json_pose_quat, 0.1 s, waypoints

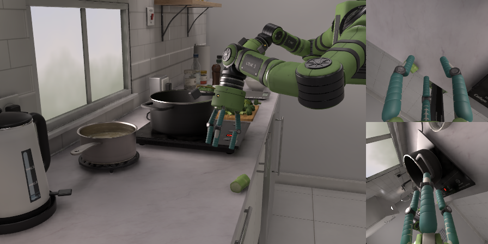R 473 -140 221, 59 53 -60, -25 -59 -77, 46. L 416 347 100, 14 30 -95, 84 -54 -5, 62. Camera 229 1280 422, 28 -92 -27, -96 -29 0
{"right": {"position": [0.473, -0.140, 0.221], "rotation": [0.378, -0.861, 0.247, -0.236], "gripper": 0.046}, "left": {"position": [0.416, 0.347, 0.100], "rotation": [0.099, -0.866, -0.472, -0.132], "gripper": 0.062}}

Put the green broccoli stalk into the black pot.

{"right": {"position": [0.473, -0.141, 0.221], "rotation": [0.376, -0.862, 0.246, -0.235]}, "left": {"position": [0.372, 0.371, 0.087], "rotation": [0.168, -0.885, -0.408, -0.149], "gripper": 0.066}}
